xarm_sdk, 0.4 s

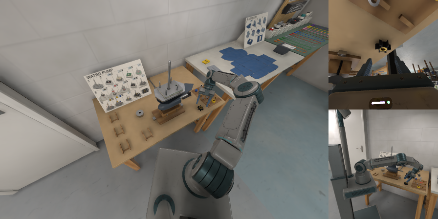R 567 -53 58, -63 16 -76, -24 -97 0, 67. Base. Head 9 55. Camera -5 161 742, 57 9 -82, 15 -99 0
arm.set_servo_cartesian([567.1, -53.2, 57.9, -179.7, 40.2, -13.9])
arm.set_gripper_position(514)
base.move(0.0, 0.0, 0.0)
head.move(8.7, 54.9)

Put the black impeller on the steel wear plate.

arm.set_servo_cartesian([567.1, -54.3, 51.6, -179.7, 40.2, -16.4])
base.move(0.2, 0.0, 0.0)
